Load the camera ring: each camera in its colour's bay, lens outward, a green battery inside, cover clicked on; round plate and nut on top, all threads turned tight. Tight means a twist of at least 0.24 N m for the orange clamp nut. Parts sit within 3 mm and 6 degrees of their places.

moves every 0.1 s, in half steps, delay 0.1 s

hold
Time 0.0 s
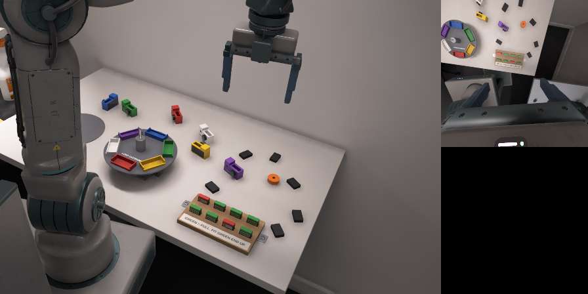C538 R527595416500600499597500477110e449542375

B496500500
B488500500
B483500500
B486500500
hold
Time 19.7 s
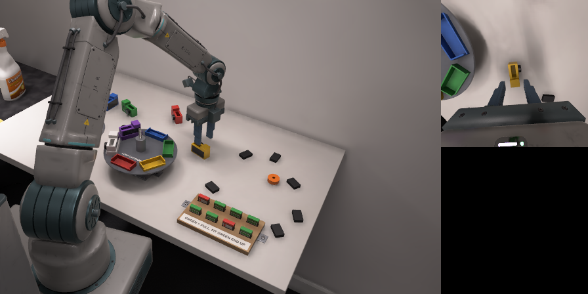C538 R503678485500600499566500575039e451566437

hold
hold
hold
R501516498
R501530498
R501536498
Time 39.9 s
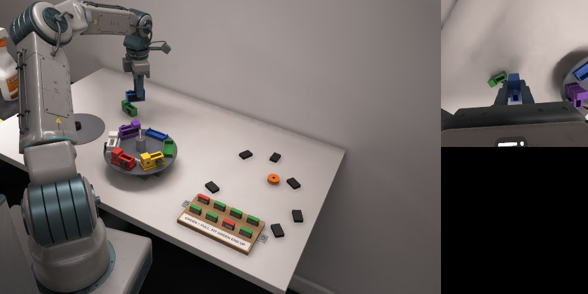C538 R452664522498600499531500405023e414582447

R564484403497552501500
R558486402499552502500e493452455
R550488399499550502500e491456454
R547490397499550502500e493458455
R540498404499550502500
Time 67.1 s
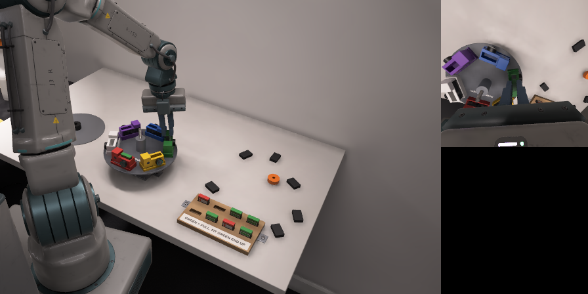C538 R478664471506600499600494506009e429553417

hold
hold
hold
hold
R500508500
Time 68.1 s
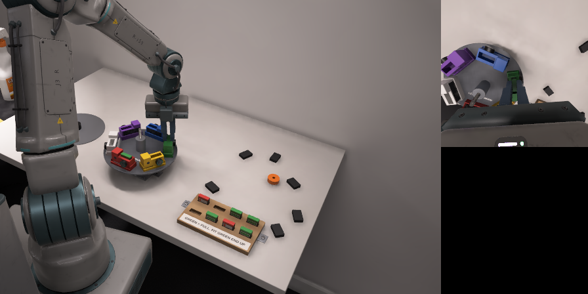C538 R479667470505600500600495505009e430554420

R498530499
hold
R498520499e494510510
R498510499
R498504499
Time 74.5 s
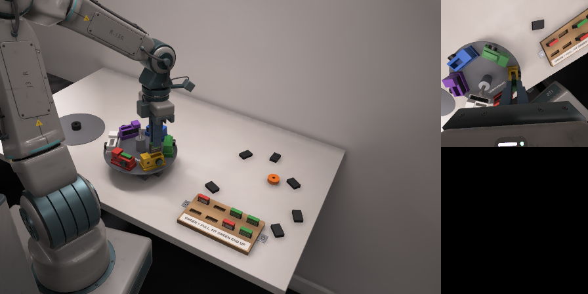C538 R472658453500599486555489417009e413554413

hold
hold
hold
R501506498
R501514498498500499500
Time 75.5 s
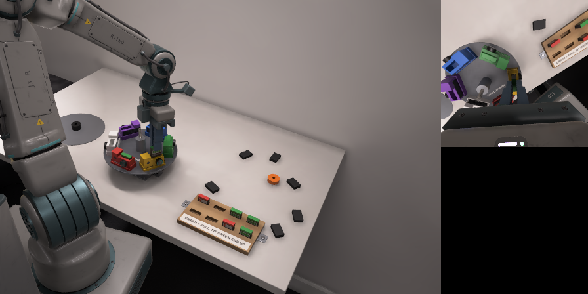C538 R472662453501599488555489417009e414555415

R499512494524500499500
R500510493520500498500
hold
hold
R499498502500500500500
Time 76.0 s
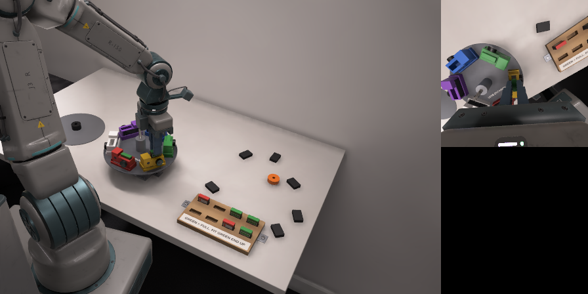C538 R472664452502600498555498416009e416552409

hold
hold
R500510500
R501520498
R501526498
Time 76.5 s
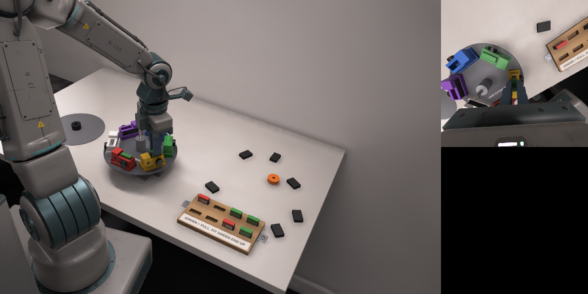C538 R472666452502600499555498416009e417552410

R500526500
R500522500
R500528500
R500530500
R500528500
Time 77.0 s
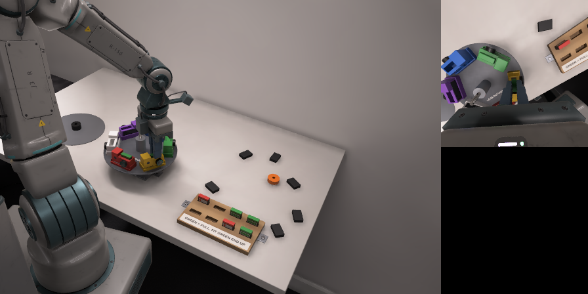C538 R472667452501600499555499416009e418552412

R500520500
R500510500
R500504500
R500500500500500500512
hold
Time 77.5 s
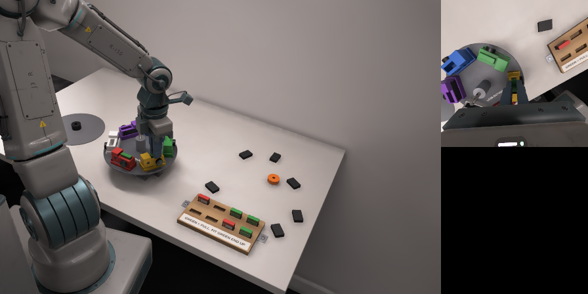C538 R472667452502600499555498416022e417552411

R501498498
hold
hold
hold
R503484499
R509468496500502500500e495494482
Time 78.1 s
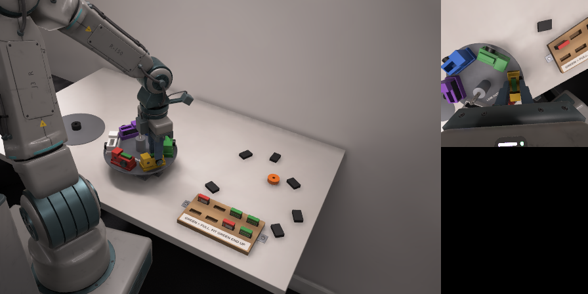C538 R472666452502600499555498416021e418552410

R532460483500516500500
R559468467500532500504
R583482456500542500500
R596496450500544500500
R600508447500542500500
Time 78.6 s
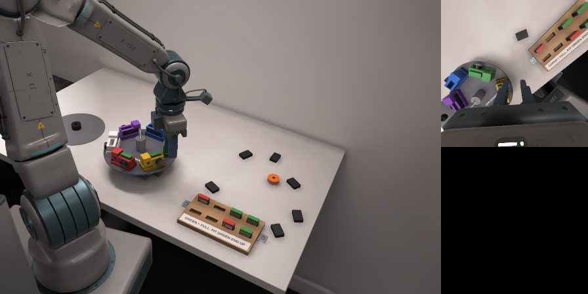C538 R487659443501600499531499405025e422551410

R600516447500542500500e554516556
R599524449500542500500
R595532451500542500500
R595538451500542500500
R592544452501544498500
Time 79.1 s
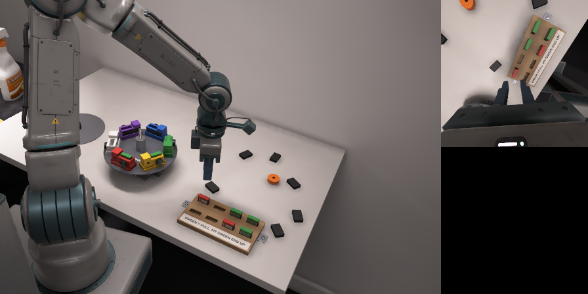C538 R511666430500600499495499400025e440556425

R585550457501542498500
R571556462500542500500e577550554
R548550473500542500500
R525542487500540500500
R509524496501526498500
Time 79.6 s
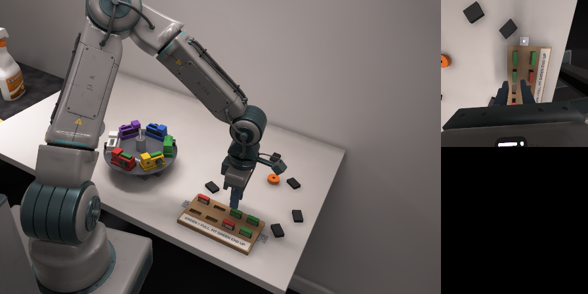C538 R526678422500600499459499409025e457567436

R504510498
hold
hold
hold
R500514500
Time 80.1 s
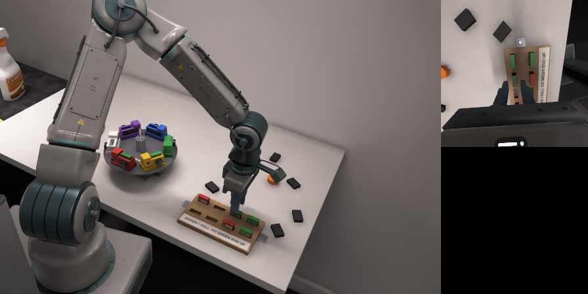C538 R527680421500600499455500411025e458568437

R500528500
R500528500
R500516500
R498506499
hold
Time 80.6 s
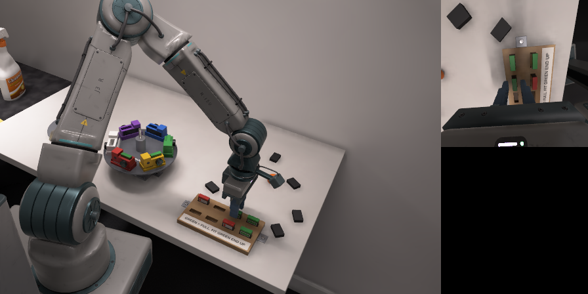C538 R527684421500600499455500411025e460570438

hold
R500500500500500500475
hold
hold
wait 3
R500484500
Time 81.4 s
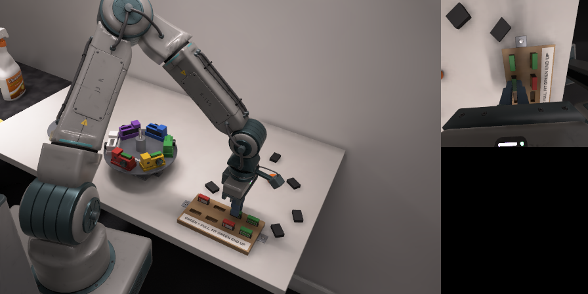C538 R527684421500600499455499411009e460570438

R498464503
R482448517e453478492
R463442536
R442440558
R427442570502500501500
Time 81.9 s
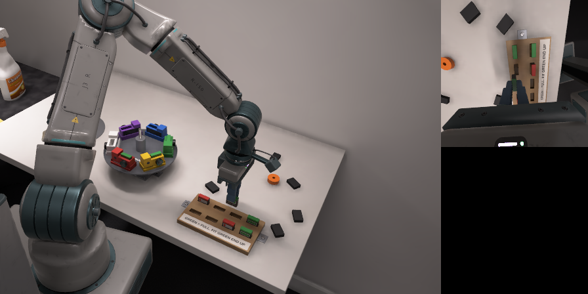C538 R519671430501600500455500411009e447564435

R419446579503500502500
R418450580505500503500e410484471
R417452582505500503500e415490474
R416454584506500502500e420494473
R416460584506500502500e426498474
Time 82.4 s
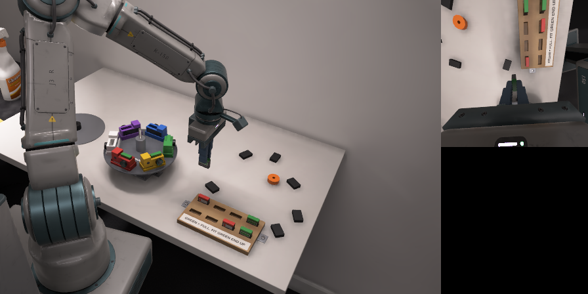C538 R500659449500600504455503411009e424560429

R414466583505500503500
R415468586505500503500
R412472586506500502500
R411480588e445518493
R414490587506498502500e450524501
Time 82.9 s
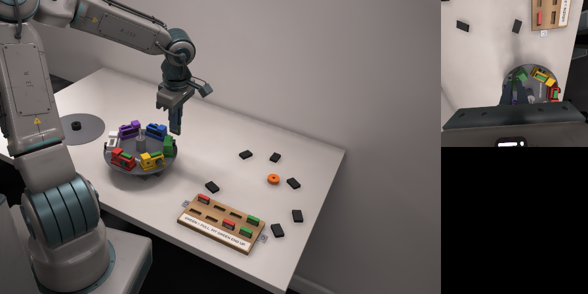C538 R479652471499600508455507411009e409562424

R424508578
R440522561506500502500
R462530537506500502500
R480530520506500502500
R496522507503500502500
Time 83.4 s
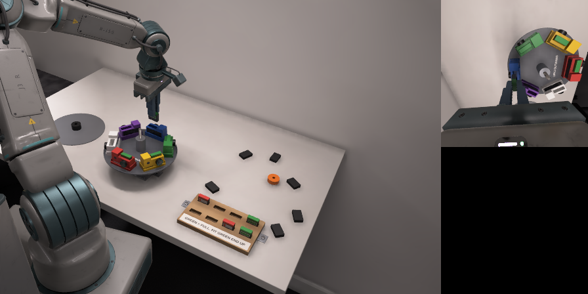C538 R466657485498599512455510411009e402567426

R499512502
hold
R500502500
hold
hold
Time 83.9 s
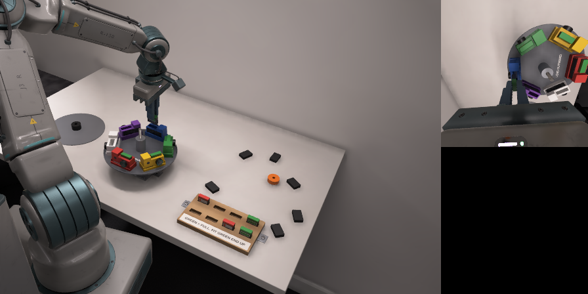C538 R466658485498599513455511411009e403568427

hold
R501506498
R502514497497500501500
R502516497
R501512498
R501508498
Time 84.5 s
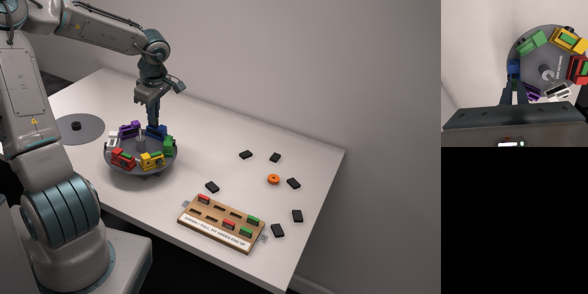C538 R466661485497599512455509411009e403569429

R502506497496502500500
R500510500483502496500
R500514504474500493500
R500512504480500494500
hold
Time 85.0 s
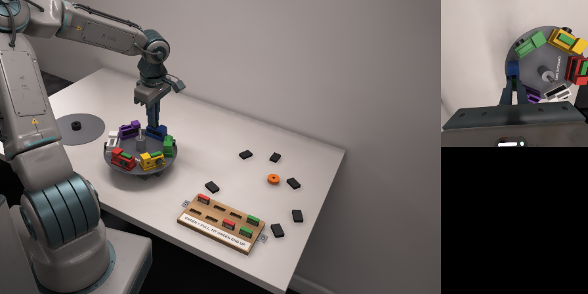C538 R466663485500600499455499411009e401574434

hold
R500502500
R500504500498500499500
R500512500
R500520500
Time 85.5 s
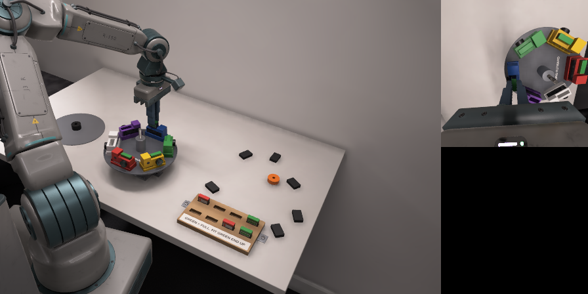C538 R466663485500600499454499411009e401575434

R500528500
R500530500
R499530502e497516512
R499528502e497516512
R499530502e498514511
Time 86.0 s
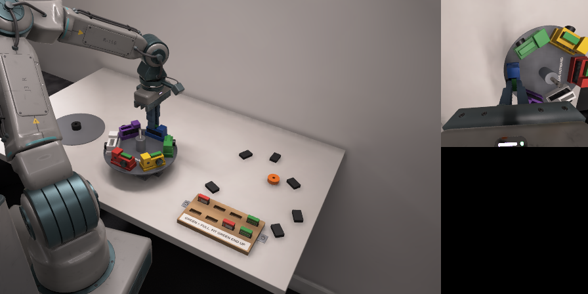C538 R466667485501600499454499411009e401577436

R499528502e499510509
R499520502e498506506
R499510502e499502502
R499504502e500502500
R500500500500498500512e498500499
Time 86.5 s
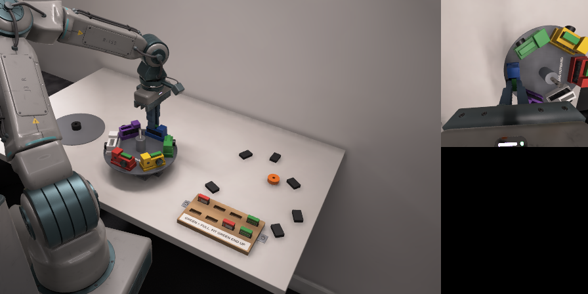C538 R466667485501600499454499411009e401576436

R500498500
hold
hold
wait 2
R502484497
R508468491
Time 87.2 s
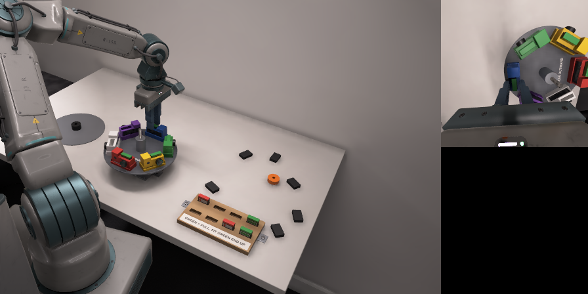C538 R466666485501600499455499411021e401576435

R529462473
R554470452500500500504
R577482431e539472491
R591490416e548472495
R596498412e557474501
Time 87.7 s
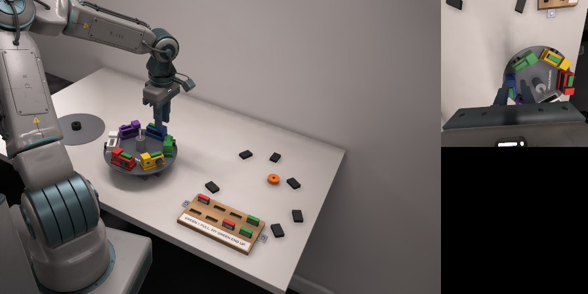C538 R480659472500600499455499411025e408569432

R597504410e564476503
R597510410500500500500e570482509
R597514410e576486511
R597518410e582490512
R596522412e587494513
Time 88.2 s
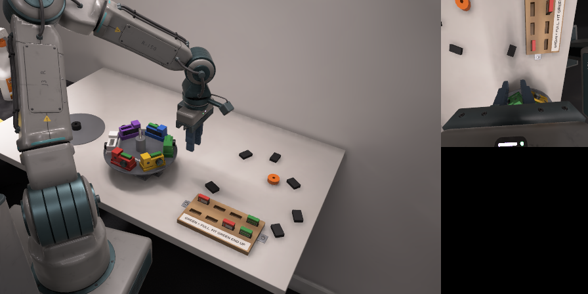C538 R502661451500600499455499411025e427564433

R595526414e593500514
R595532414e598506513
R594536413e604512512
R591538416501500498500e605518510
R581542426
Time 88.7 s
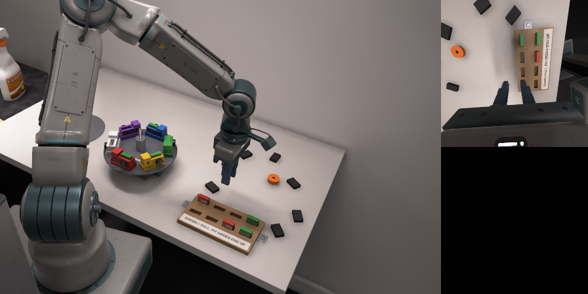C538 R525669428499600498455498411025e452566436

R568544439
R546544458
R527536477
R511522490
hold
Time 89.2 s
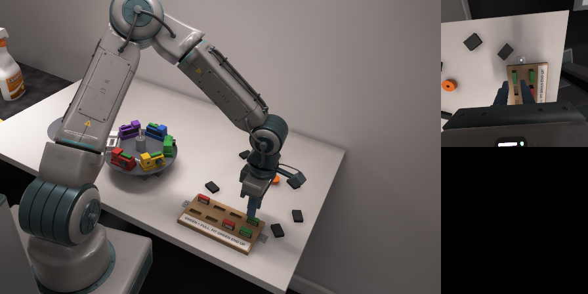C538 R537679416500600499455499411025e468571437

hold
hold
R500514500
R500528500
R500528500
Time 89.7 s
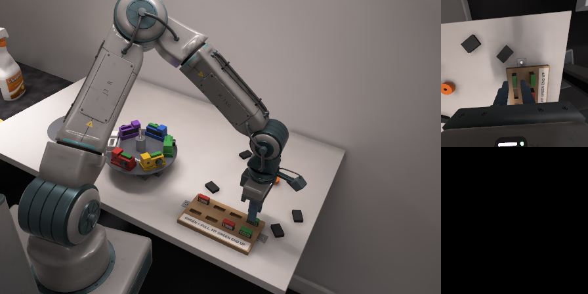C538 R537683416500600499455499411025e469572437

R500516500
R498506499
hold
hold
R500500500500500500475
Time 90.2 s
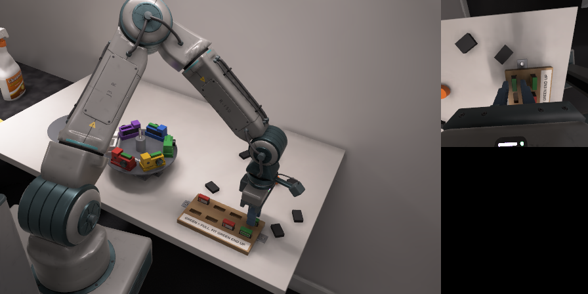C538 R537684416500600499455499411025e470573438

hold
hold
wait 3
R500482500
R498464503
R484448518e456478495
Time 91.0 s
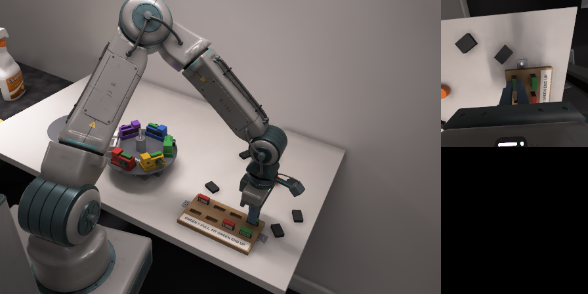C538 R537681416500600499455499411009e468571437

R465442537
R444438562502490501500
R431438575502478501500
R425442580503470502500e410464471
R421444583503470502500e415468470
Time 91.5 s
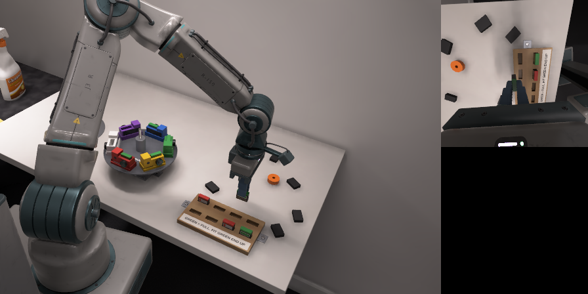C538 R526667429500600500464500407009e448563433

R420446582503470502500e423472465
R417450582503470502500e429474462
R412456579503470502500e437480462
R408458577505470503500e441482462
R403464574504470505500e446484461
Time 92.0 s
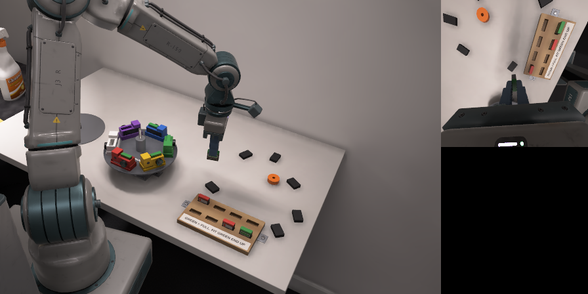C538 R505655450499600503490503401009e430556424

R399472569502470504500e451486462
R393478564502470504500e454488464
R389484559502470504500e456492465
R386492556502470504500e461494468
R384498552502470504500e463498472
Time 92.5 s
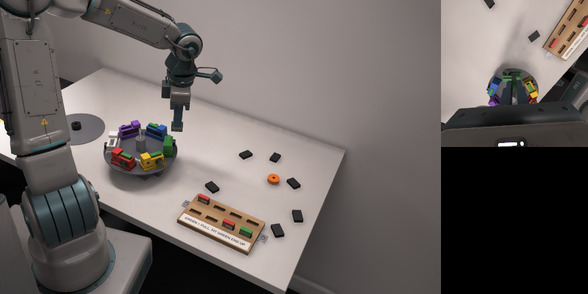C538 R479649467495600504516505401009e418554415

R382506548504472505500e464500479
R386514546504472505500e466506490
R401526539502470504500
R423534532502470504500
R450536518501472506500
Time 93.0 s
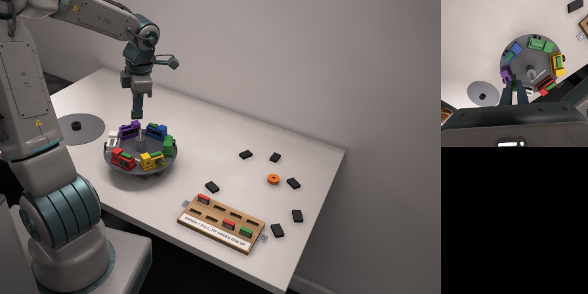C538 R452652479491599504540508409009e410556413

R475530510501474506500
R492520505502482504500
R499512502502492501500
hold
hold
